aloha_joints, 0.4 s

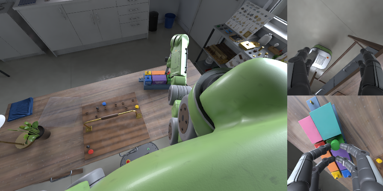R joints 36 2 67 40 129 139 -40, 474 -471 151, 3 3 -100, -66 75 0, 20, tips 18 -17 147, 18 19 147, -18 7 143, -18 -7 143. L joints 93 -20 75 55 125 142 -121, 63 597 124, 0 0 -100, 89 45 0, 126, tips 18 74 147, 18 -74 147, -18 -74 147, -18 74 147. Torso joints 805. Base. Head -30 60. Camera 90 -33 775, 43 -25 -87, -50 -87 0
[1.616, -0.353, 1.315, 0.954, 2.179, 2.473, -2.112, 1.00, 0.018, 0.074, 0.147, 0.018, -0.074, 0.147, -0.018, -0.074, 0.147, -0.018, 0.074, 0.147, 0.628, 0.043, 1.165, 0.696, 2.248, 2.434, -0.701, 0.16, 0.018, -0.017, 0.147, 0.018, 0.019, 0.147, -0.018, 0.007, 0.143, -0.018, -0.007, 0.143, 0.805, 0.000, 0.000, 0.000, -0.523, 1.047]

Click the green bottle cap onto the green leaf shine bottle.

[1.616, -0.353, 1.315, 0.954, 2.179, 2.473, -2.112, 1.00, 0.018, 0.074, 0.147, 0.018, -0.074, 0.147, -0.018, -0.074, 0.147, -0.018, 0.074, 0.147, 0.626, 0.038, 1.166, 0.702, 2.249, 2.433, -0.697, 0.04, 0.018, -0.007, 0.144, 0.018, 0.004, 0.142, -0.018, 0.004, 0.142, -0.018, -0.004, 0.142, 0.805, 0.000, 0.000, 0.000, -0.523, 1.046]
